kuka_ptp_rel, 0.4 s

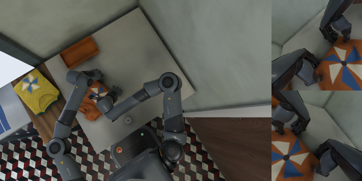R joints 83 54 -96 124 68 -91 154, 485 -113 800, -8 16 -98, 43 -89 -18, 28, tips 17 24 124, 26 69 124, 6 69 125, -15 70 121. L joints 80 20 -75 61 101 -62 -43, 622 -75 801, 1 17 -98, 5 98 18, 28, tips 17 -25 124, 26 -69 125, 6 -69 125, -15 -69 121. Torso joints 559. Base. Camera 295 -159 2049, 11 -7 -99, -56 -83 0

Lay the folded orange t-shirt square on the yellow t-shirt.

R: PTP_REL {A1 -0.16, A2 -0.30, A3 -0.08, A4 -0.49, A5 -0.12, A6 0.16, A7 -0.15}
R: GRIP(27.9)
L: PTP_REL {A1 -0.30, A2 -0.73, A3 0.03, A4 -1.14, A5 -0.08, A6 0.08, A7 -0.61}
L: GRIP(27.9)
L: SET_thumb({thumb_x -0.2, thumb_y 0.0, thumb_z -1.2})
